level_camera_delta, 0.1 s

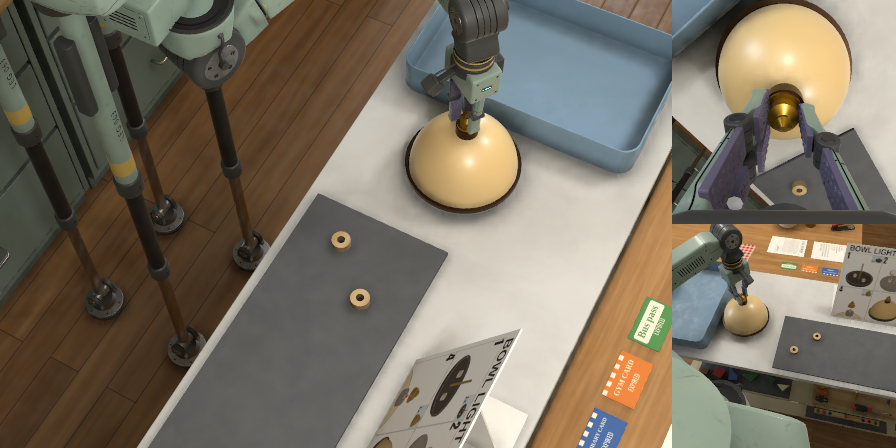R 161 1469 1084, 1 100 0, 45 0 -89, 25. Camera 2452, -3 86 52, 100 4 0

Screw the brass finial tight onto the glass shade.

R500500500500478500491
